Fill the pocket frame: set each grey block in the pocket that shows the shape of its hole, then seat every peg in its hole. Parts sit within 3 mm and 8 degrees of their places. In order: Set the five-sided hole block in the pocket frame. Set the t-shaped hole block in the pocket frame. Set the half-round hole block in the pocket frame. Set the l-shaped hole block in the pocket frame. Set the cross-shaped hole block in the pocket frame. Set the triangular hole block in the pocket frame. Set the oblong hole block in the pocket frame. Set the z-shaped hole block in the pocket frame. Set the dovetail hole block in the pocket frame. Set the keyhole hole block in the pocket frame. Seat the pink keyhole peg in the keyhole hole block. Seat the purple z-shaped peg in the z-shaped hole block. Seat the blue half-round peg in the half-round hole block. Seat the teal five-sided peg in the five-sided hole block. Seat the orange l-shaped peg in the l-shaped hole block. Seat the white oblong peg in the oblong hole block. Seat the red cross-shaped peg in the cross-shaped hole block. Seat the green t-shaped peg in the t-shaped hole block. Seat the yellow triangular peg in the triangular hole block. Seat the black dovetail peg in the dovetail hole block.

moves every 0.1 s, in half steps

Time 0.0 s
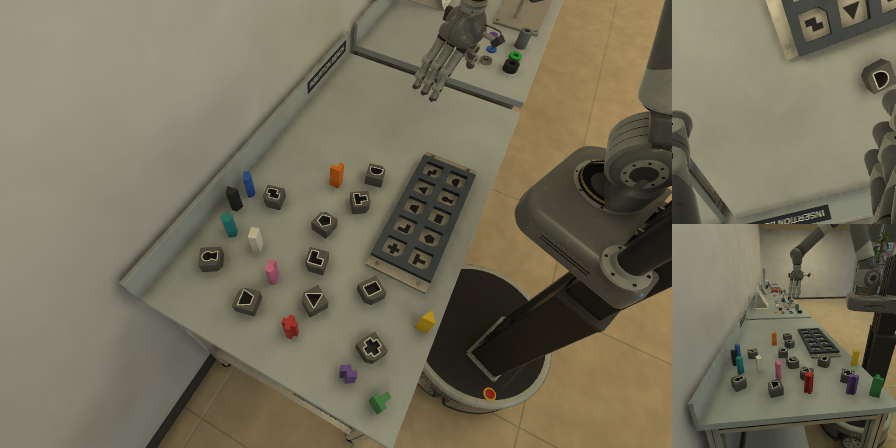C558 R582658466500600500422500438152t500408676i530590678m500590678r470590678e621538391

Rt500501500i500499500m500499500r500499500
R494482494t500509500i500491500m500491500r500491500
R482456483500498500500t500512500i500488500m500488500r500488500
R460460461500496500500t500511499i500489499m500489499r500489499
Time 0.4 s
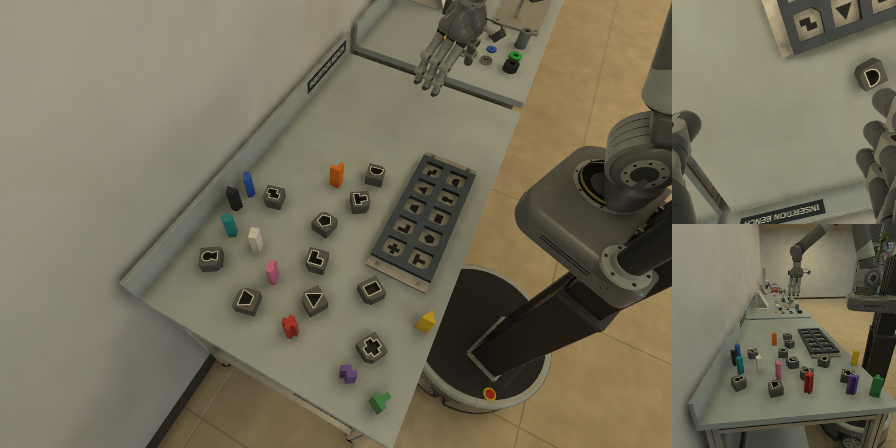C558 R579652463500600500422500437140t500417677i530580679m500580679r470580679e623537389

R434494435500496500500t500508499i500490499m500490499r500490499
R417530422500494500500t500507500i500489500m500489500r500489500
R412554417499492498500t500507500i500488500m500488500r500488500
R412564417500494500500t500507500i500488500m500488500r500488500
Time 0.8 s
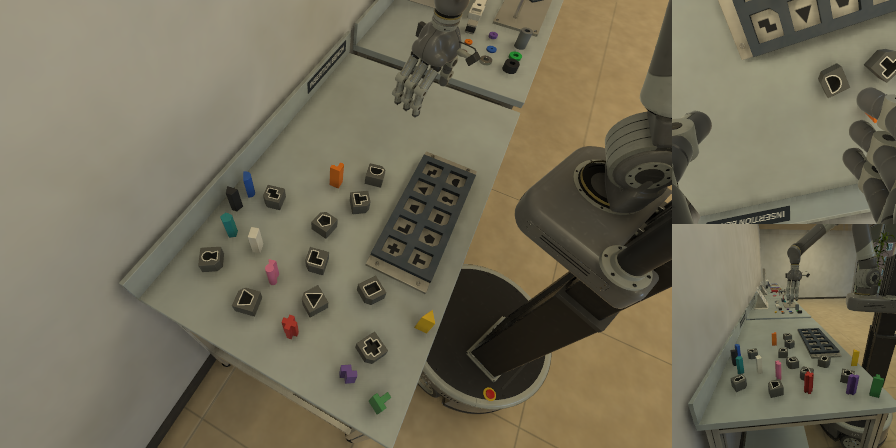C558 R561659446501600500425501434118t500425676i530567678m500567678r470567678e619537385

R412568417501494502500t500507500i500488500m500488500r500488500e441522486
R413570415499492503500t500508499i500488500m500488500r500488500e434526484
R413570415498492501500t500508499i500488500m500488500r500488500
R412570417501492502500t500509499i500488500m500488500r500488500
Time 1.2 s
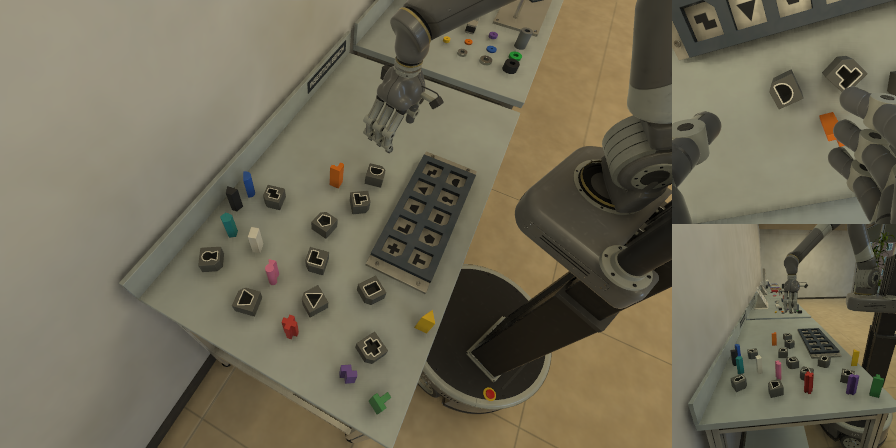C558 R542675427501600500429501430095t500434676i530553678m500553678r470553678e605543382

R412570417501492502500t500510500i500489500m500489500r500489500
R411570416499494503500t500511500i500495500m500495500r500495500
R412570417499494503500t500512500i500495500m500495500r500495500
R412570417501492502500t500511500e431556468
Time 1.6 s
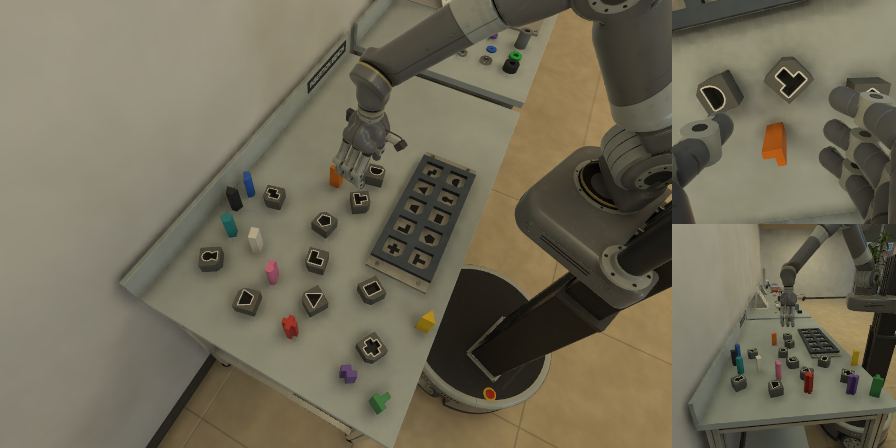C558 R522690409501600500432501426076t500446676i530545678m500545678r470545678e589553378

R411570416501492502500t500506500i500499500m500499500r500499500e431562462
R417566420499494504500t500507500i500495500m500495500r500495500e438562466
R424560430499494504500t500504500i500499500m500499500r500499500
R443544449t500501500
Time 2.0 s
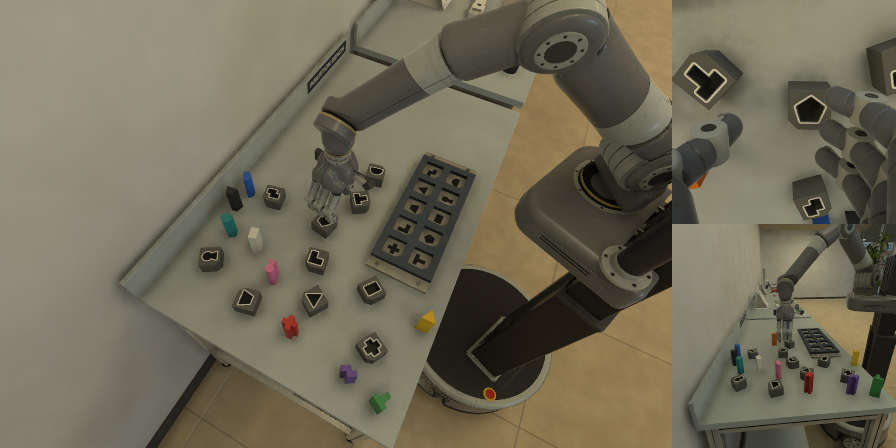C558 R505704392501600500436501423066t500452676i530542678m500542678r470542678e575567370

R462528466t500509499i500497499m500497499r500497499
R480514483499498503500t500503500i500501500m500501500r500501500
R494506496t500502500
hold
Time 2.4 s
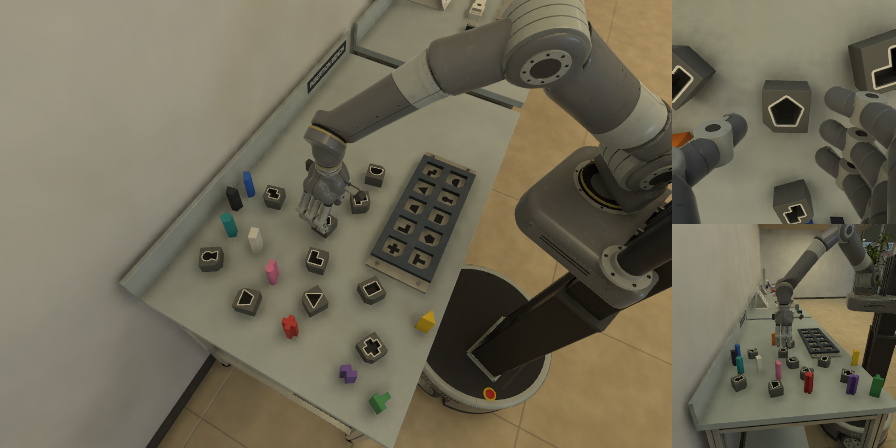C558 R501707389500600500437500423063t500456676i530542678m500542678r470542678e571572368

hold
R498502501
R492516502500498500500
R489534504500496500500
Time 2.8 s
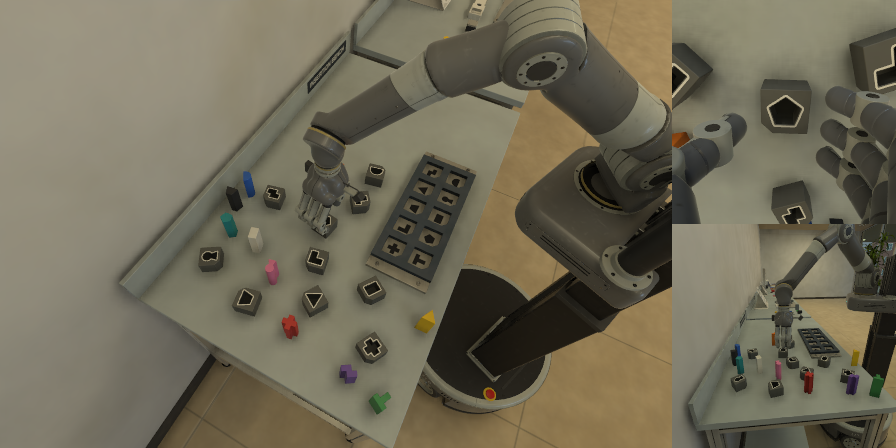C558 R500710389500600500437500422064t500455676i530542678m500542678r470542678e570573368

R491550503
R492554502501498502500
R498544501
R500530500
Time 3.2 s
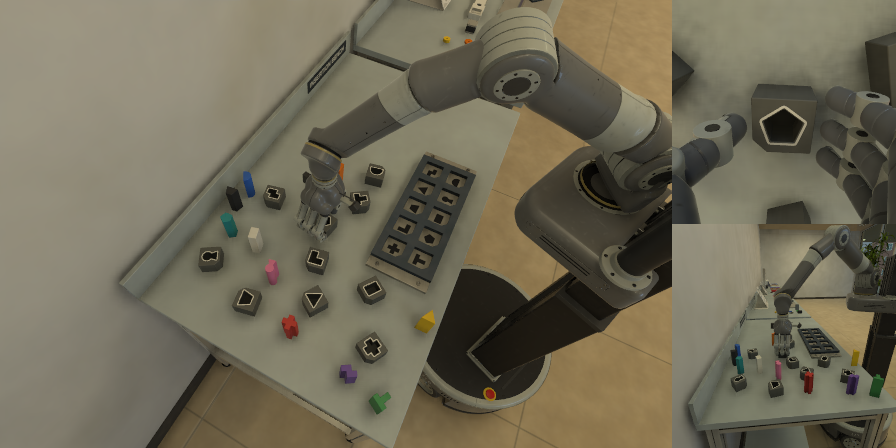C558 R499720389500600500438500421064t500455676i530542678m500542678r470542678e566581370

R501516502
R501504502
hold
hold
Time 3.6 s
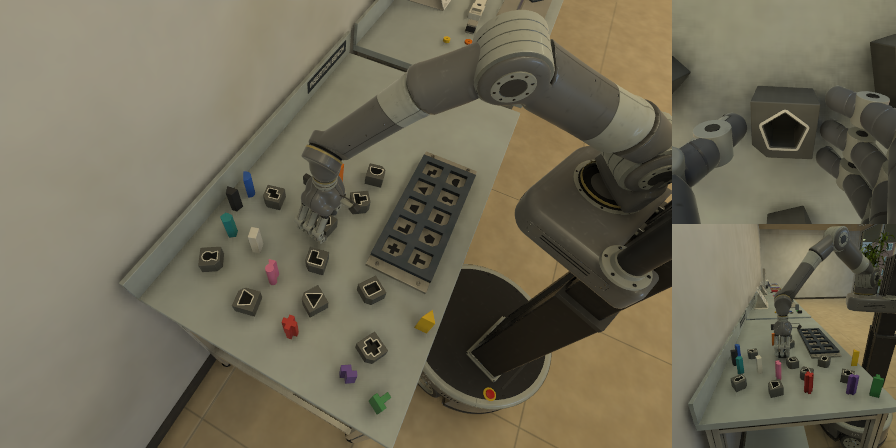C558 R499722389500600500439500421064t500455676i530542678m500542678r470542678e565582370

Rt500504500i500496500m500496500r500496500
Rt500512500i500488500m500488500r500488500
Rt500504500i500498500m500498500r500498500
Rt500502500i500498500m500498500r500498500
Rt500501500i500499500m500499500r500499500
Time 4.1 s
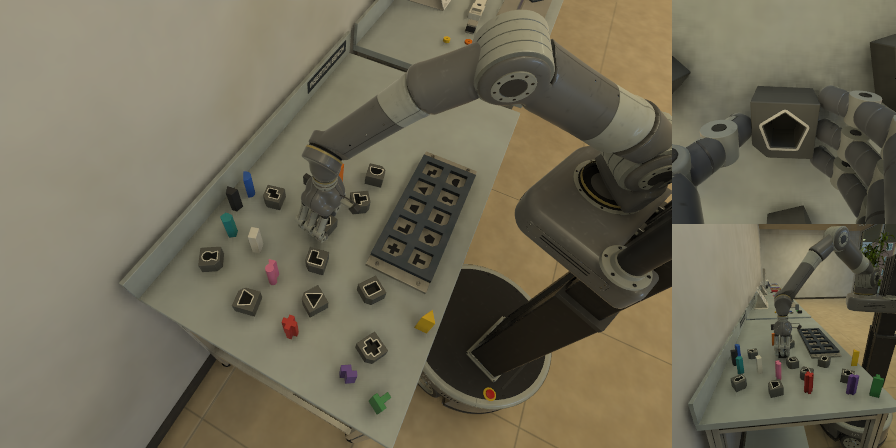C558 R499722389500600500439500421054t500461676i530538678m500538678r470537678e565582370

Rt500508498i500494499m500494499r500494499
Rt500515496i500491498m500491498r500491498
Rt500519495i500490498m500490498r500490498
R502494499500502500500m500490498
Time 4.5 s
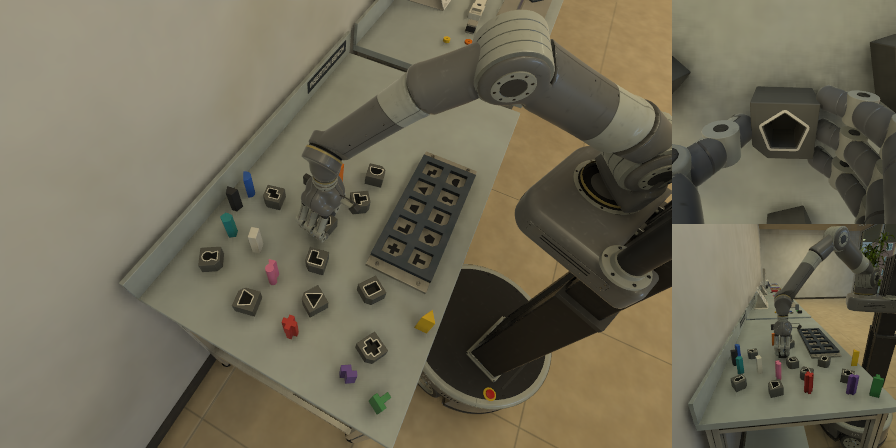C558 R499722389500600500438500421049t500463675i530535678m500535678r470534678e565582370

R510468499500512500500t500517496
R522440497500524500500
R544428494500546500500i500490498e539440464
R560438491500568500500
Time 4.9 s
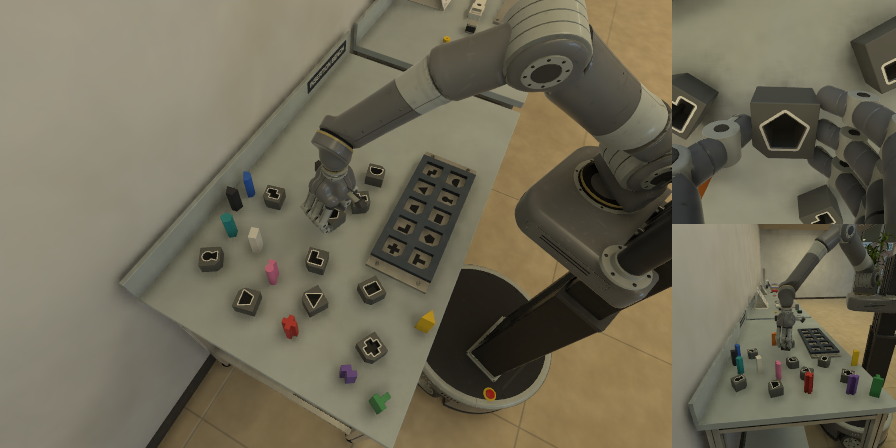C558 R506709389499600500419499441049t500463675i530535678m500535678r470534678e571572366

R568464488500580500500
R573490491499582498500
R573500491499582498500
R573500491501582497500
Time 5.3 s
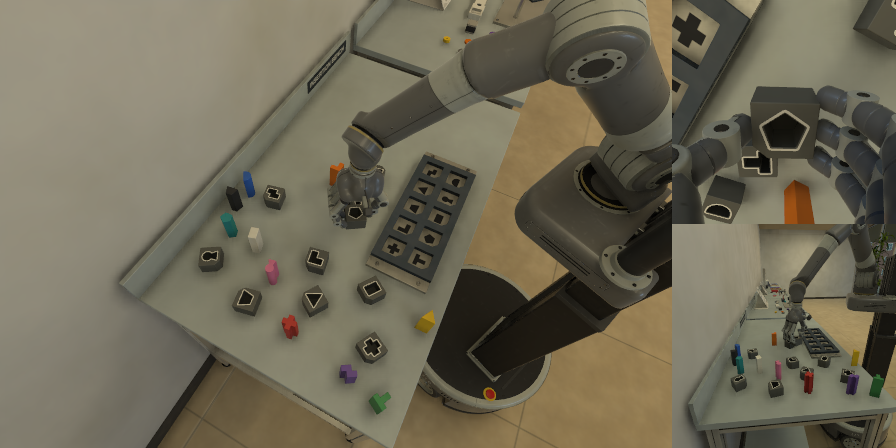C558 R522706386499600500400499500049t500463675i530535678m500535678r470534678e579563357

R572498489501582497500e527484453
R572500489499582498500e527486455
R573500491500582500500e527486462
R573500491500582500500e526484464
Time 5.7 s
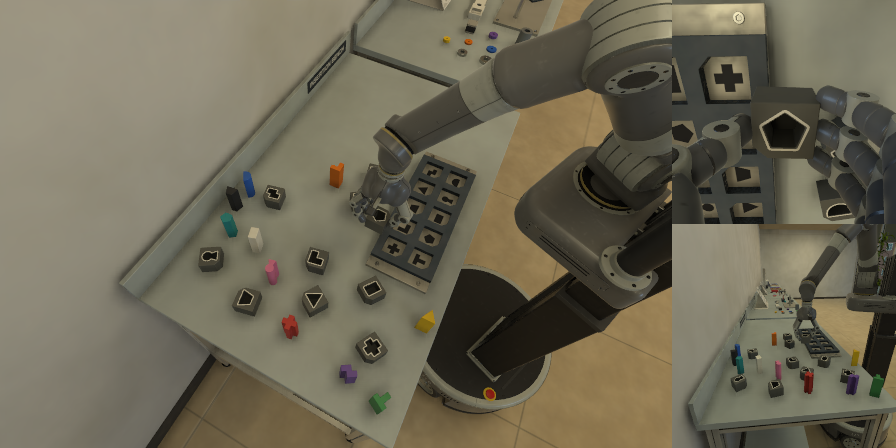C558 R538706384500600501420499560049t500463675i530535678m500535678r470534678e586559348

R573500491500582500500e526488464
R572500489499580498500
R572500489499580498500
R573500491500582500500
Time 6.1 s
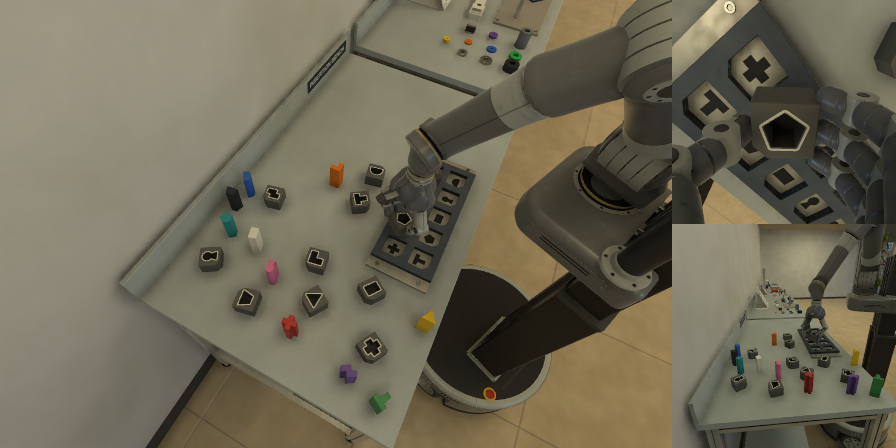C558 R554706382500600500472500596049t500463675i530535678m500535678r470534678e592556341

R571500491502582499500
R570498490499580498500e525498460
R566500491499574498500e522498465
R558504491500564500500e517500475
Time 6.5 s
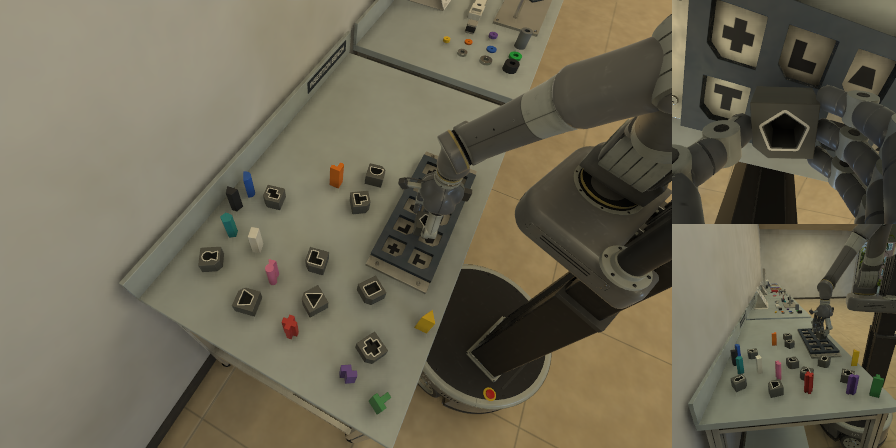C558 R567706380500600500525500597049t500463675i530535678m500535678r470534678e598555334

R540522495500546500500e493512485
R524538496501526497500
R510530499501512497500
hold
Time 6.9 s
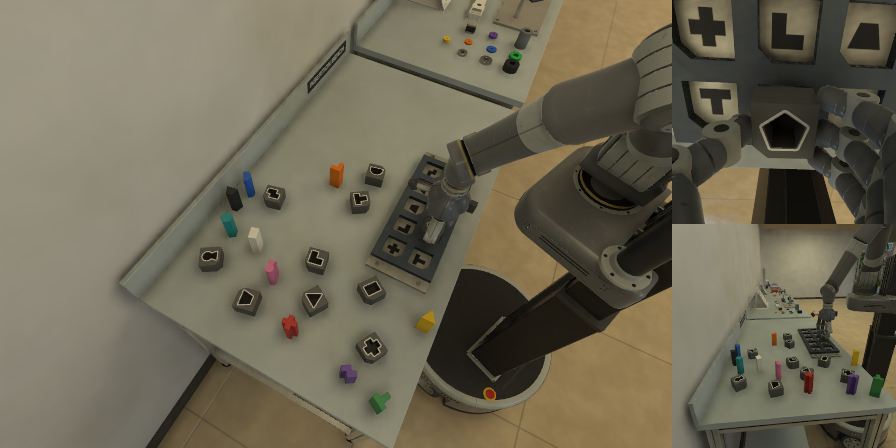C558 R573712379501600501548499588049t500463675i530535678m500535678r470534678e594559332

hold
hold
hold
R502504499498502501500
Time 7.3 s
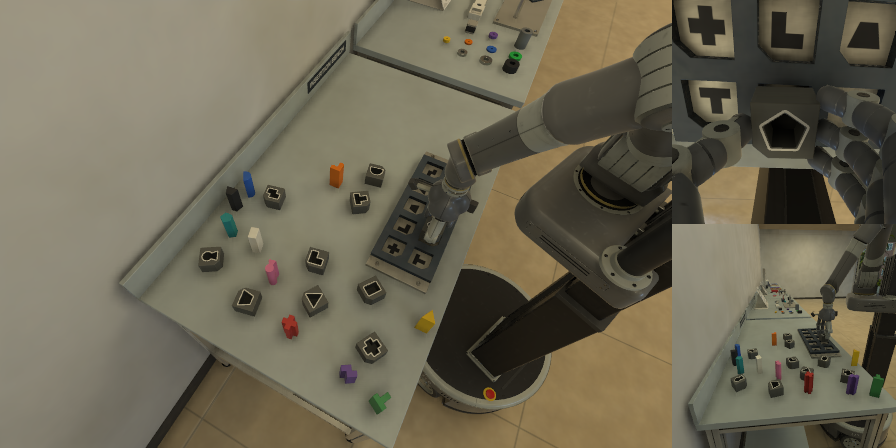C558 R573712379501600500548499588049t500463675i530535678m500535678r470534678e594559332

R504506499
R504508499500502500500
R502510499
R500512500
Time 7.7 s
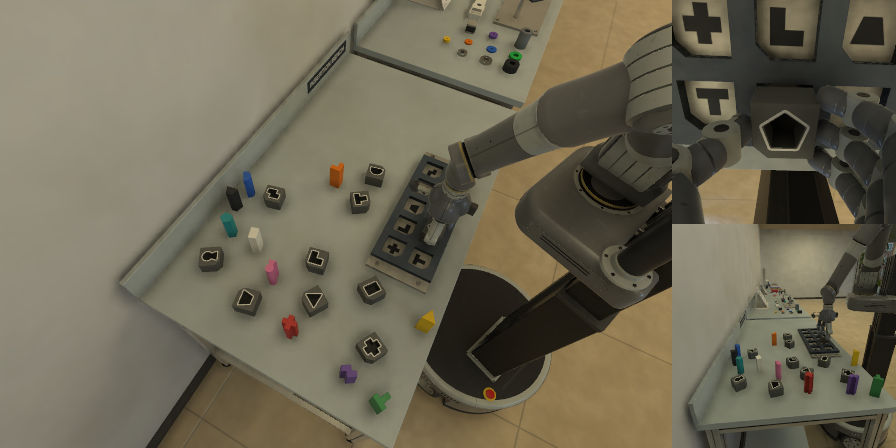C558 R574714378501600500549500587049t500463675i530535678m500535678r470534678e593560332

R500510500
R500510500
R500510500
R500510500
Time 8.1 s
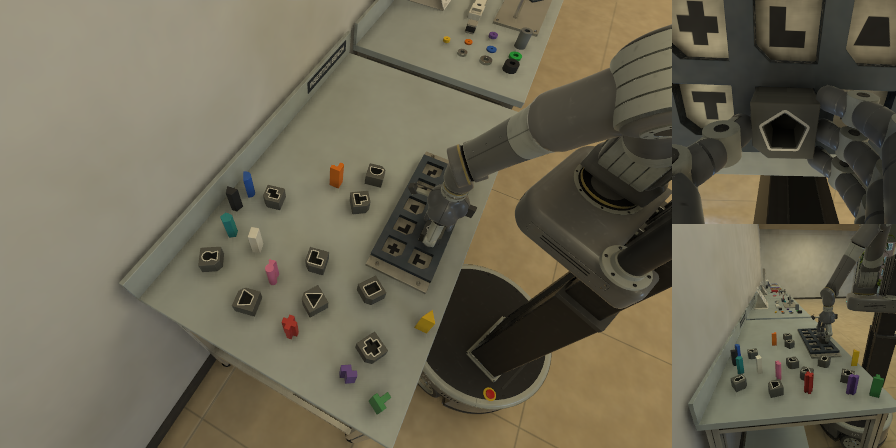C558 R574717378501600500549500587049t500463675i530535678m500535678r470534678e590562332

R500510500
R500510500
R500510500
hold
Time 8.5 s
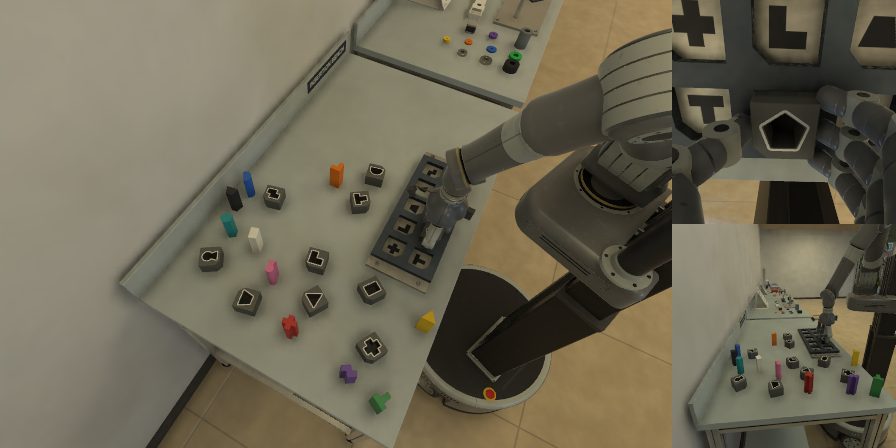C558 R574719378501600500549500587049t500463675i530535678m500535678r470534678e588564332

R500502500
R500500500
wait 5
Rt500508498i500495499m500495499r500496499
R500498500t500499500i500499500m500499500r500499500
Rt500498500i500502500m500502500r500502500
R500496500t500498500i500503500m500503500r500503500
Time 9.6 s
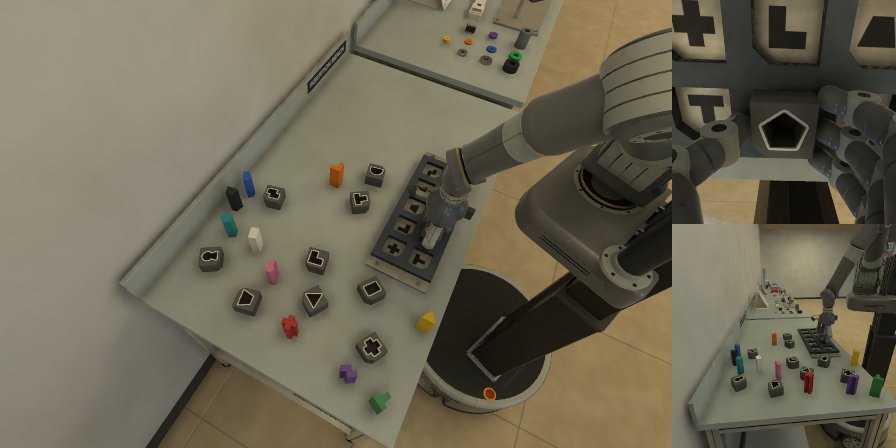C558 R574719378501600500549500587052t500461675i530536678m500537678r470535678e588564332

R500496500t500497500i500504500m500504500r500504500
R500496500t500494500i500506500m500506500r500508500
R501494502r500506500
R501490502
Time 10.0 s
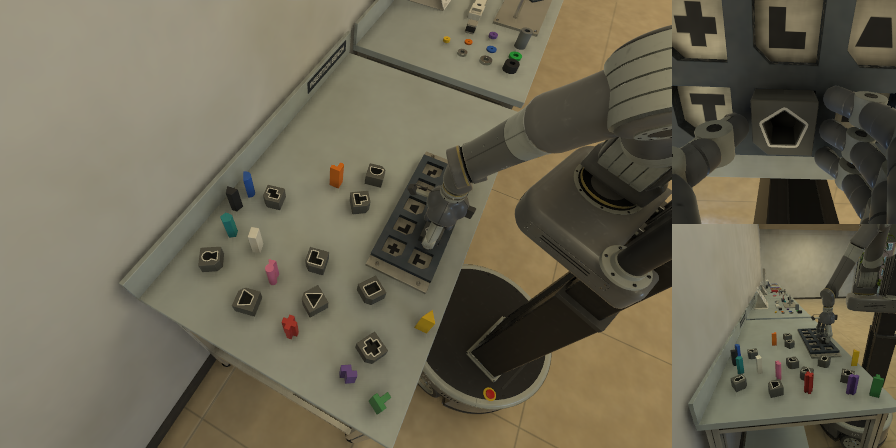C558 R574717379501600500549500587062t500457675i530542678m500542678r470542678e589563332

R500482500i500502500
R500474500500498500500
R493466504500490500500
R483462512500478500500
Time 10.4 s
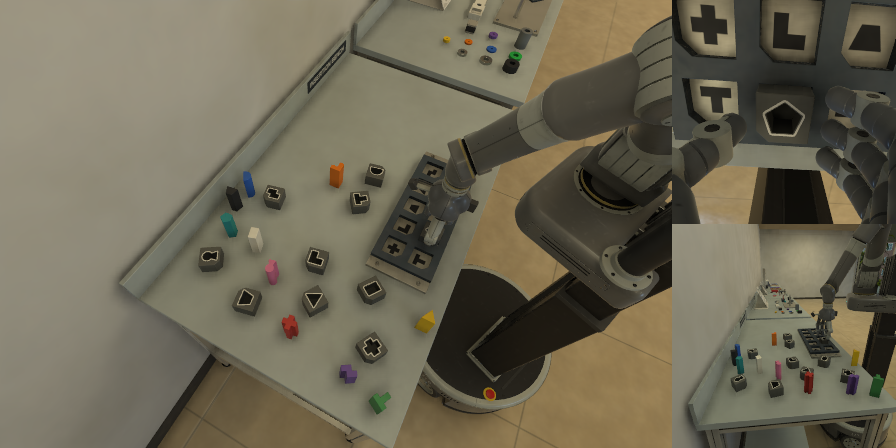C558 R573711379500600500544500590064t500455675i530543678m500543678r470542678e594558333

R465476522500456500500
R451492531500436500500
R444500535500426500500
R443500538500424500500
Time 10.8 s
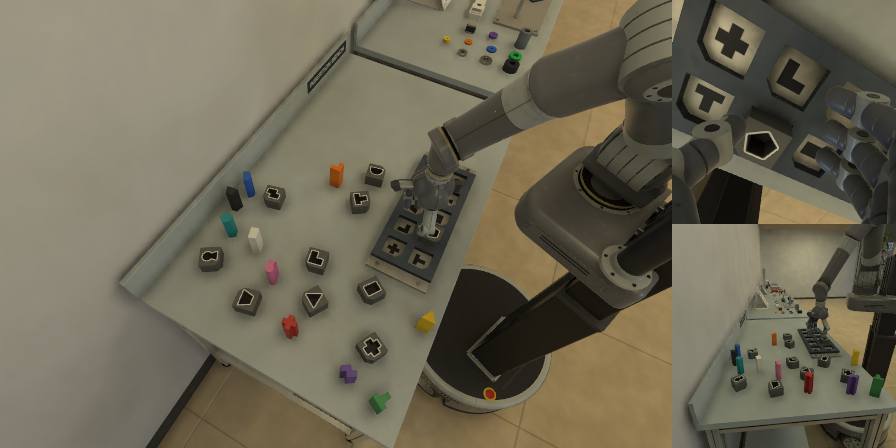C558 R562709386500600500496500600064t500455675i530543678m500543678r470542678e592556341

R443500538500424500500e471508541
R443500538500422500500e473510540
R442500536500422500500e475508544
R441500538501424502500e476510548
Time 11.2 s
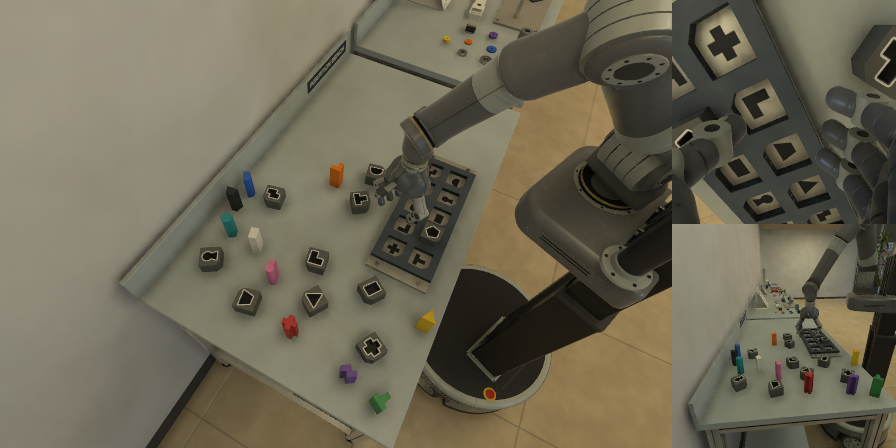C558 R549709394500600500440500580064t500455675i530543678m500543678r470542678e586558350

R441504538499424503500e476512550
R443506538498424501500e477514552
R443506538500424500500
R442506536501424502500
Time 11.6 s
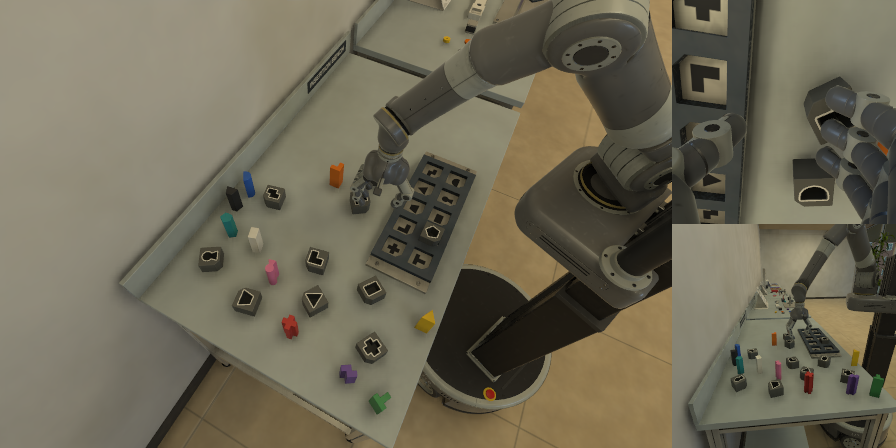C558 R536710403500600500405500532064t500455675i530543678m500543678r470542678e580562362

R447506532501430502500
R455504530500440500500
R469502521500458500500
R481502513501474502500
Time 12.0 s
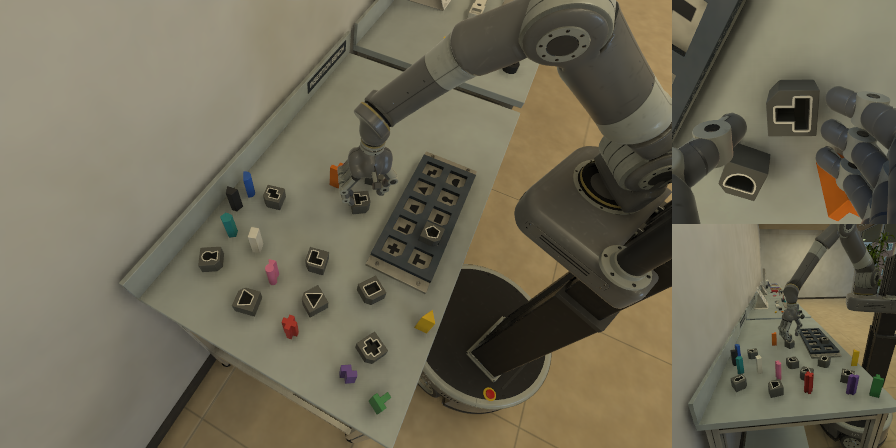C558 R527711408500600500400500492064t500455675i530543678m500543678r470542678e577565370

R491500505
R499500503
hold
R500500500500500500500
hold
R500502500
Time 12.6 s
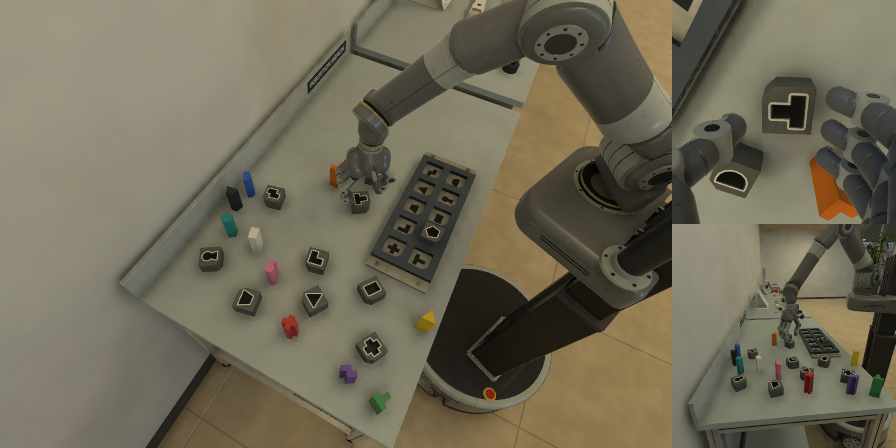C558 R527711409500600500401500489064t500455675i530543678m500543678r470542678e576565372

R497512499500498500500
R495524497
R494534500
R496538499500498500500e478526505
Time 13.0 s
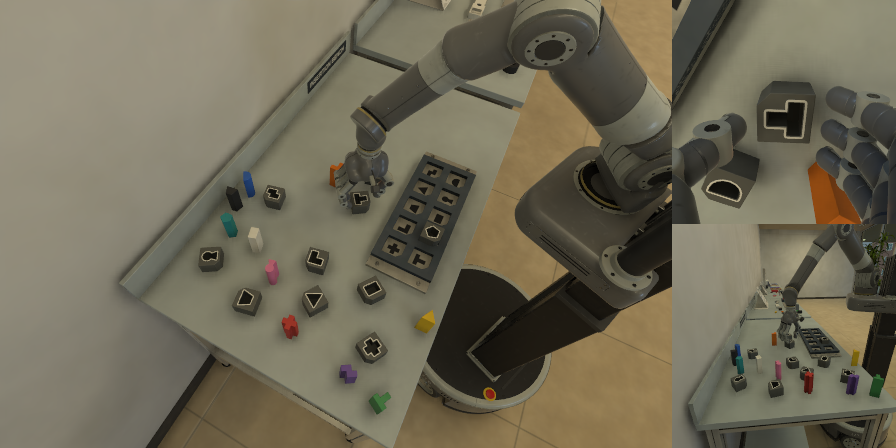C558 R526716409500600500401500488064t500455675i530543678m500543678r470542678e574569373

R500532500e482522504
R502522499e491514503
R500510500e497508503
Re499502503
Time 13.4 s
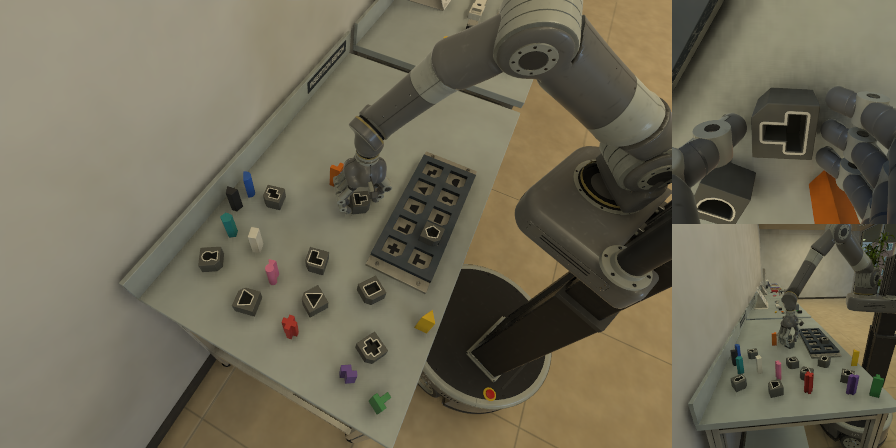C558 R525722408500600500401500487064t500455675i530543678m500543678r470542678e571572373

R500500500
hold
Rt500504500i500496500m500496500r500496500
Rt500512500i500488500m500488500r500488500
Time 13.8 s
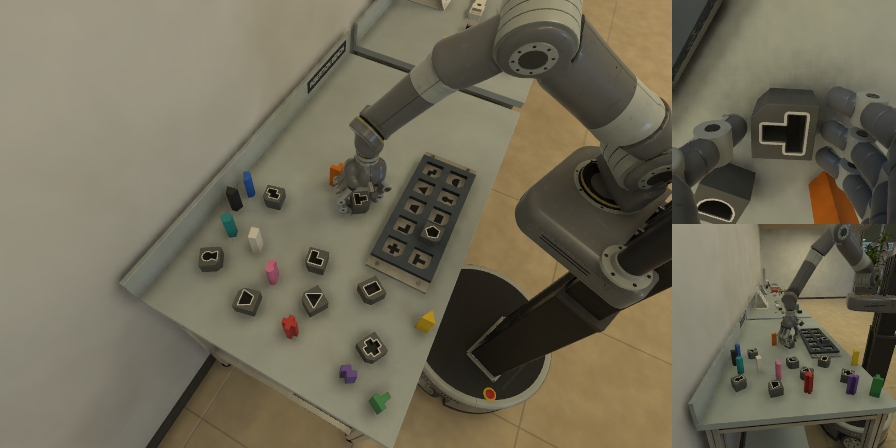C558 R525722408500600500401500487062t500457675i530541678m500541678r470541678e571572373

hold
Rt500504500i500498500m500498500r500498500
Rt500508498i500498499m500498499r500498499
Rt500515496i500495498m500494498r500495498
R503494497t500516496i500492498m500492498r500492498
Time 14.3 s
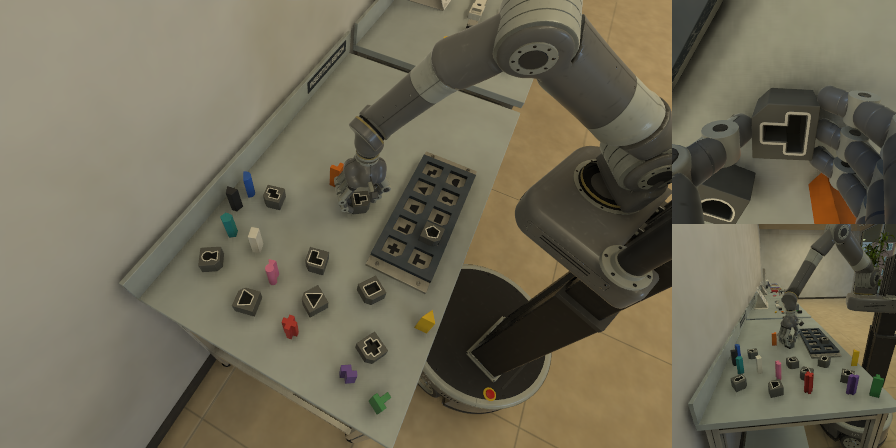C558 R525722408500600500401500487051t500462675i530536678m500536678r470536678e571572373

R511464488500506500500t500517496i500490498m500490498r500490498
R524432471500512500500
R548420442500522500500m500490498
R571430420500530500500e572430430
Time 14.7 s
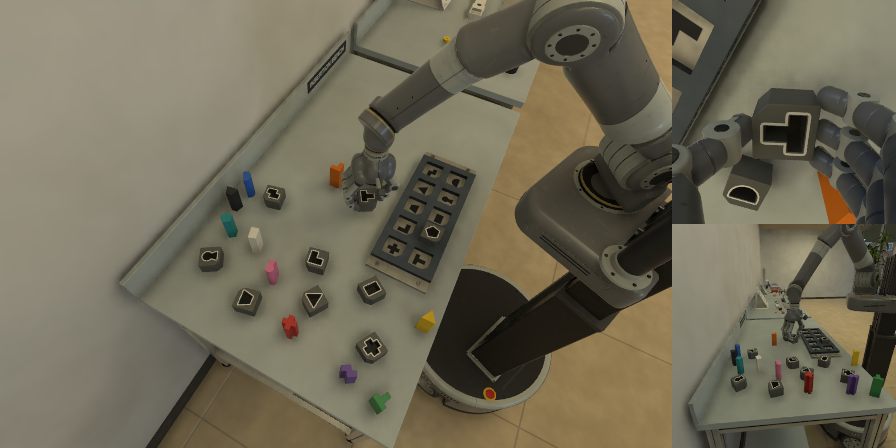C558 R531710401499600500400499497049t500464675i530535678m500536678r470535678e580561367

R581458406499536498500
R583486401499538498500
R583500401499538498500
R582500404499536498500
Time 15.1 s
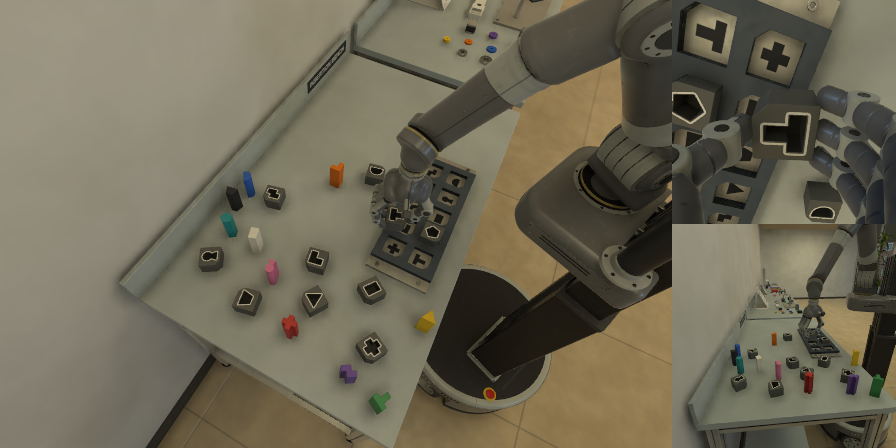C558 R549704380499600500403499525049t500464675i530535678m500536678r470535678e594551353

R576500412499532498500e549480444
R565506424499530498500
R547534445499522498500
R529556467499512498500
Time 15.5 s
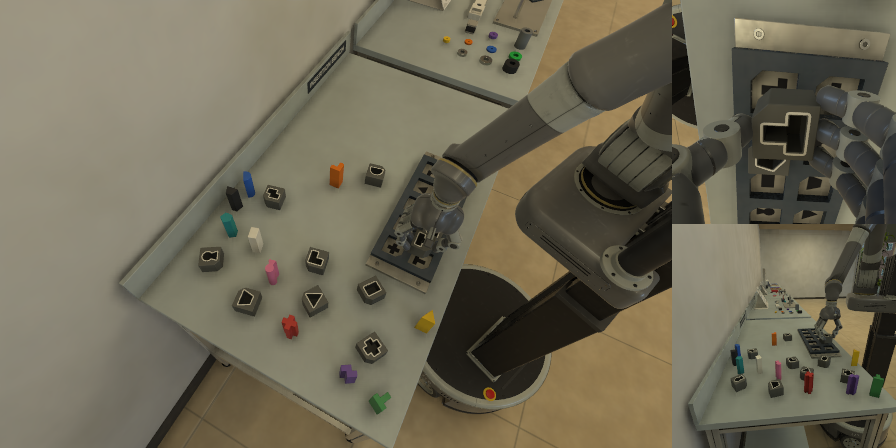C558 R564707363499600500411499546049t500464675i530535678m500536678r470535678e601549343

R513542487
R503514497
hold
hold
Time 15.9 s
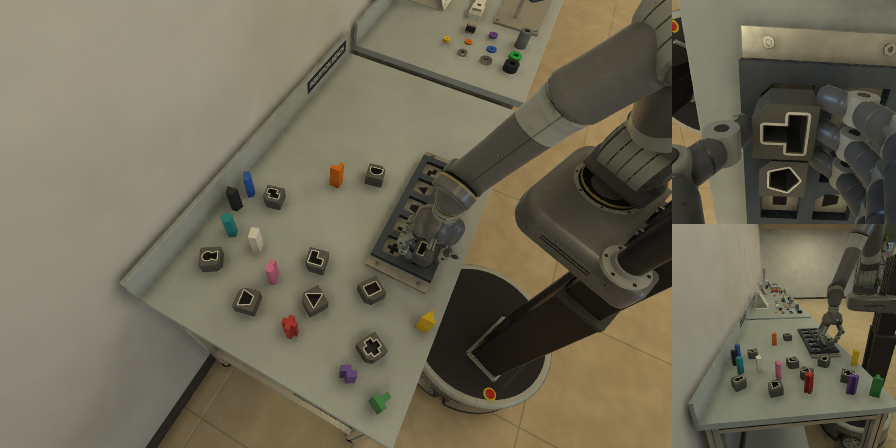C558 R565713362500600500412500547049t500464675i530535678m500536678r470535678e596552344

hold
R498502501
R498506501
R498510501501502502500
